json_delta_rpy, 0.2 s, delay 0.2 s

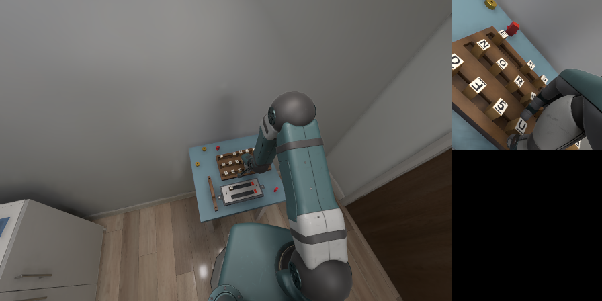R 484 197 41, -2 -9 -100, 87 49 -6, 13, tips 15 27 125, 15 67 126, 7 44 74. Base. Head 14 56. Camera 9 191 899, 54 14 -83, 25 -97 0

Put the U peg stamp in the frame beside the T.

{"arm": {"position": {"x": 0.0, "y": 0.0, "z": 0.8}, "grip": 0.00, "thumb": {"thumb_x": 0.1, "thumb_y": 2.4, "thumb_z": 0.0}, "index": {"index_x": 1.1, "index_y": -3.5, "index_z": 0.1}}}
